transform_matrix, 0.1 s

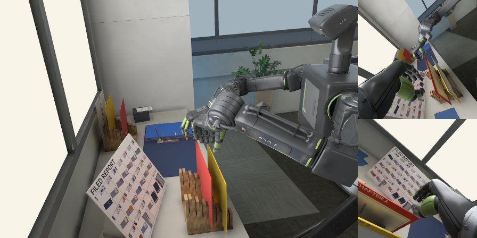R 535 14 285, 29 7 -96, 92 25 30, 12, tips 15 33 125, 21 60 125, 4 60 125, -13 60 122, -28 63 109. L 441 274 392, 9 -23 -97, -34 91 -25, 29, tips 15 -25 124, 21 -69 125, 4 -69 125, -12 -70 122, -27 -72 109. Base. Camera 414 998 775, 15 -91 -38, -99 -14 -7
right matrix: -0.260 0.922 0.288 0.535 0.965 0.250 0.071 0.014 -0.006 0.297 -0.955 0.285; gripper: 0.012; thumb: 0.015 0.033 0.125; index: 0.021 0.060 0.125; middle: 0.004 0.060 0.125; ring: -0.013 0.060 0.122; little: -0.028 0.063 0.109
left matrix: -0.938 -0.335 0.090 0.441 -0.347 0.908 -0.234 0.274 -0.003 -0.251 -0.968 0.392; gripper: 0.029; thumb: 0.015 -0.025 0.124; index: 0.021 -0.069 0.125; middle: 0.004 -0.069 0.125; ring: -0.012 -0.070 0.122; little: -0.027 -0.072 0.109
base: 0.000 0.000 0.000

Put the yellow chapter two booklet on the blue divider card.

right matrix: -0.261 0.922 0.287 0.536 0.965 0.251 0.072 0.014 -0.006 0.296 -0.955 0.285; thumb: 0.015 0.034 0.124; middle: 0.005 0.060 0.125
left matrix: -0.938 -0.335 0.090 0.442 -0.347 0.908 -0.233 0.274 -0.003 -0.250 -0.968 0.391; index: 0.021 -0.068 0.126; little: -0.027 -0.071 0.109
base: -0.032 0.038 -0.006
